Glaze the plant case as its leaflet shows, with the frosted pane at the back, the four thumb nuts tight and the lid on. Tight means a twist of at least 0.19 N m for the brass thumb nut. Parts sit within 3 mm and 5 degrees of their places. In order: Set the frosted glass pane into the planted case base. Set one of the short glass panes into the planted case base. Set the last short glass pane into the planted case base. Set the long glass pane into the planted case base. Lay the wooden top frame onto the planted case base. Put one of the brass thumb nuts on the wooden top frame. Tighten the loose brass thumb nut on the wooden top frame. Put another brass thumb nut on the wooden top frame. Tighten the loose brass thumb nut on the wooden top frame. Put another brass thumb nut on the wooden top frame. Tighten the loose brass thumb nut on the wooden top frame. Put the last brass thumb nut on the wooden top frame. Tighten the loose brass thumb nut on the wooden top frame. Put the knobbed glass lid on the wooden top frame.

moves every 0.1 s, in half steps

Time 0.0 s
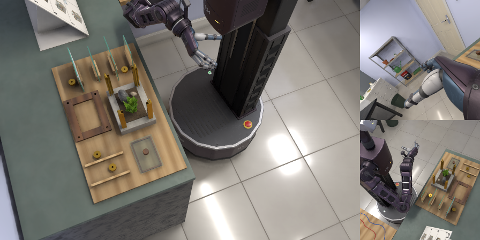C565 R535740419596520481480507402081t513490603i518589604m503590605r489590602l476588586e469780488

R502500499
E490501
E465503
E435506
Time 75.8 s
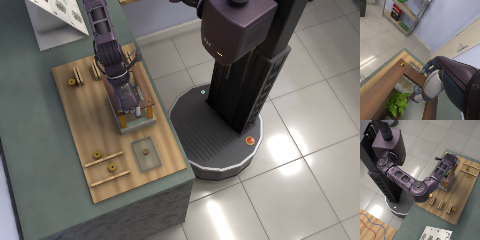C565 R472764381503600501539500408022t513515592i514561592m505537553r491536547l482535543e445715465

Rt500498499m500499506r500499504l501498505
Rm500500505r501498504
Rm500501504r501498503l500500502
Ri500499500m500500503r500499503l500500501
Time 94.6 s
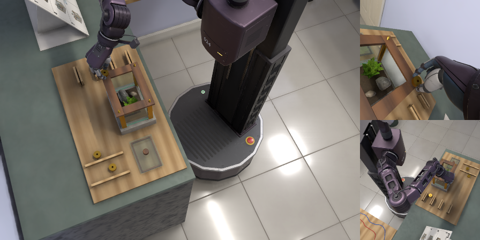C565 R447757409500600500430500429004t502526605i524548606m505538558r492535552l482534547e449709492

Rt509506499i494493497
Rt510507498i494493497
Rt510508498i494492497
Rt511509497i495492496
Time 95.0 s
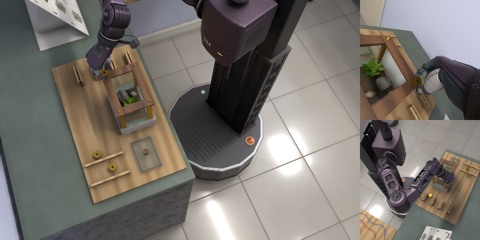C565 R447757409500600500430500429009t505523605i518551606m505538558r492535552l482534547e449709492

Rt510510497
Rt509511497i498491497
Rt504500500i498501500
Rt502497500i498504500
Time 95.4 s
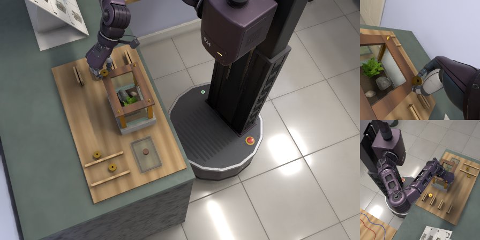C565 R447757409500600500430500429012t512521605i513553606m505538558r492535552l482534547e448710492

Rt501496500i499504500
Rt497497500i502503500
Rt492500500i508500500
Rt488504500i512497500
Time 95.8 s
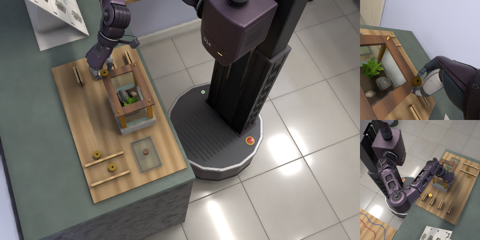C565 R447757409500600500430500429017t511517605i514557606m505538558r492535552l482534547e448709492

Rt488507500i512494500
Rt494508500i506493500
Rt501509499i499491498
Rt507511499i494489497
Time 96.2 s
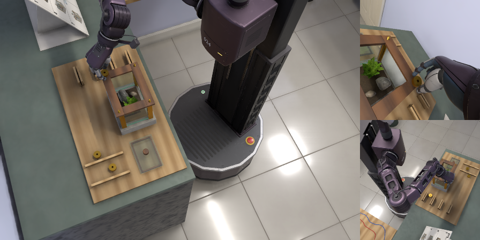C565 R447757409500600500430500429005t499526605i526549605m505538558r492535552l482534547e449709492

Rt508510499i494490497
Rt509506500i495492498
Rt509506499i495493497
Rt510506499i495493497
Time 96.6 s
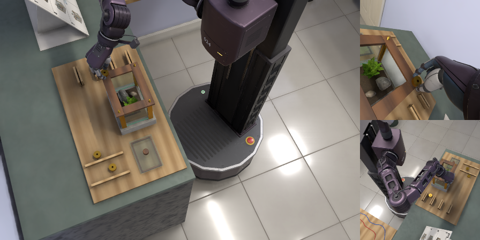C565 R447757409500600500430500429005t502526605i523549606m505538558r492535552l482534547e448709492

Rt510506498i494493497
Rt510507498i494493497
Rt511508498i495492497
Ri496491497
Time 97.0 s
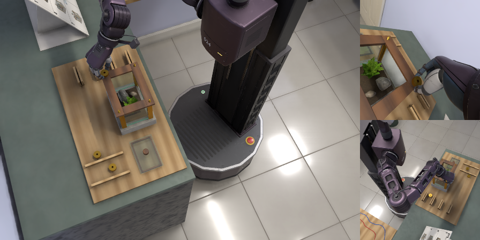C565 R447757409500600500430500429010t507522605i517552606m505538558r492535552l482534547e448710492

Rt509511497
hold
Rt503499499i498503499
Rt502496500i498505500
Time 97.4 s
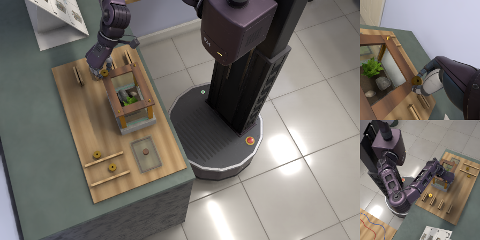C565 R447757409500600500430500429012t511520605i513553606m505538558r492535552l482534547e448710492

Rt500497500i500505500
Rt495499500i506502500
Rt489502500i511498500
Rt487506500i513494500
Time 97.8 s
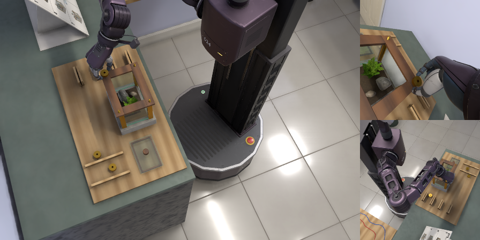C565 R447757409500600500430500429017t507518605i519557606m505538558r492535552l482534547e449709492

Rt491507500i508493500
Rt498508500i501492499
Rt505510499i495490498
Rt508511499i494489497
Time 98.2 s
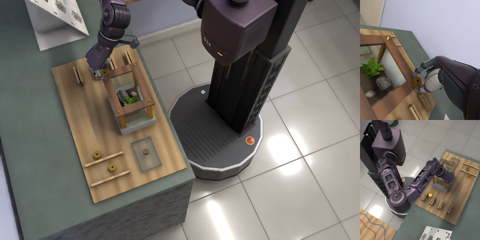C565 R447757409500600500430500429005t499525605i526549606m505538558r492535552l482534547e449709492

Rt509507499i495492497
hold
Rt509506499i495493497
Rt510507499i495493497
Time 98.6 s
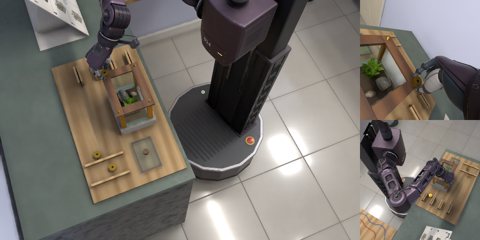C565 R447757409500600500430500429006t502525605i522549606m505538558r492535552l482534547e448709492

Rt510507498i494493497
Rt511508498i494492497
Rt511509498i495492497
Rt510510497i496491496
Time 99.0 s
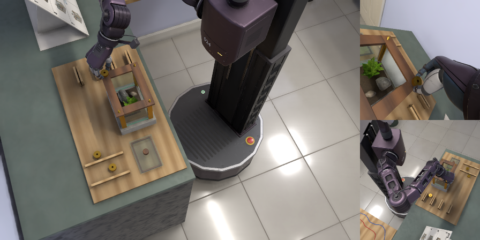C565 R447757409500600500430500429011t508521605i516552606m505538558r492535552l482534547e448710492

Ri498490497
Rt504500500i498501500
Rt502497500i499504500
Rt501496500i500504500
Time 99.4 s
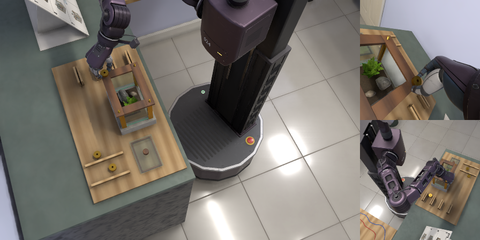C565 R447757409500600500430500429015t512519605i513555606m505538558r492535552l482534547e448710492

Rt497498500i503503500
Rt491501500i509500500
Rt487505500i512496500
Rt488507500i511494500
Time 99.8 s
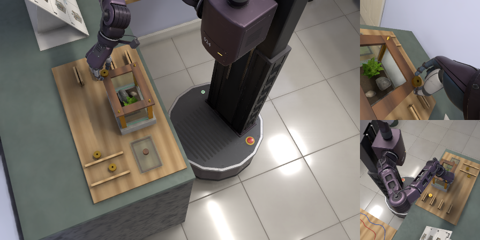C565 R447757409500600500430500429014t502520605i523555606m505538558r492535552l482534547e449709492

Rt495508499i505493499
Rt503510499i498491498
Rt508511499i494489497
Rt510507500
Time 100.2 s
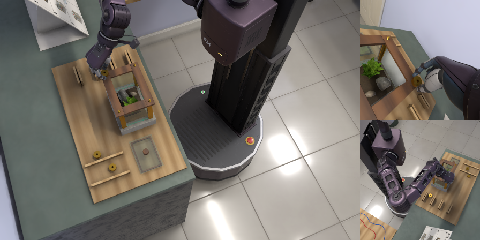C565 R447757409500600500430500429004t500527604i525549605m505538558r492535552l482534547e448709492

Ri495492498
Rt510506499i495492497
Ri495492497
Rt510507498i494492496
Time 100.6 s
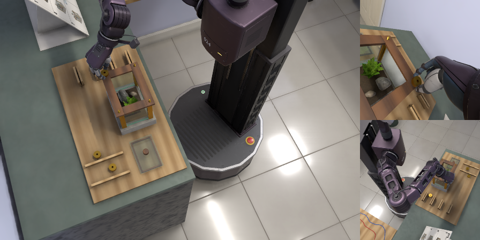C565 R447757409500600500430500429006t502525605i522550606m505538558r492535552l482534547e449709492

Rt511508498i494492497
Rt511508498i494492497
Rt511509498i496491497
Rt510510497
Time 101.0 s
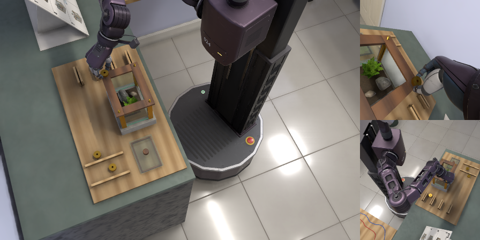C565 R447757409500600500430500429010t508522605i515552606m505538558r492535552l482534547e449709492

Rt505500500i498500500
Rt504497500i499503500
Rt503496500i499505500
Rt500497499i501503499
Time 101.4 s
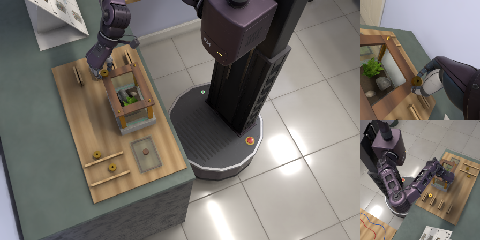C565 R447757409500600500430500429016t512518605i513556606m505538558r492535552l482534547e449709492

Rt493500500i506501500
Rt488503500i511497500
Rt487506500i512494500
Rt493507500i508493500
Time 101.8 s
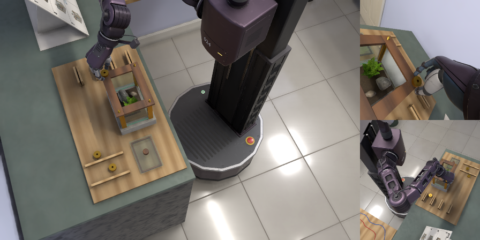C565 R447757409500600500430500429012t500521605i525553606m505538558r492535552l482534547e449709492

Rt500509500i501492499
Rt506511499i495490497
Rt508511499i493489497
Rt509507499i494492497
